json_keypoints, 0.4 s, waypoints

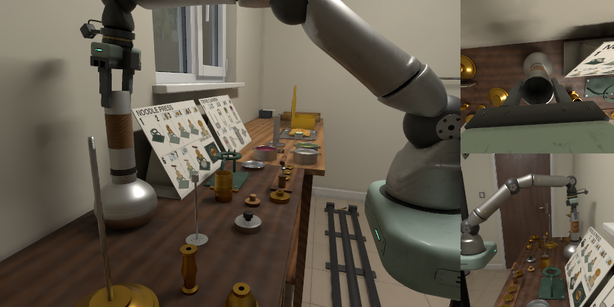R 717 115 300, 14 0 -99, 0 -100 0, 58. Base. Camera 272 661 350, 29 -92 -26, -95 -30 1
{"arm": {"points": [700.8, 115.0, 419.0, 717.3, 154.0, 300.2, 717.2, 76.4, 300.1]}, "base": [0.0, 0.0, 0.000]}

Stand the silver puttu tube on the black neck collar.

{"arm": {"points": [700.6, 115.1, 416.5, 717.1, 165.1, 297.8, 716.9, 65.5, 297.6]}}
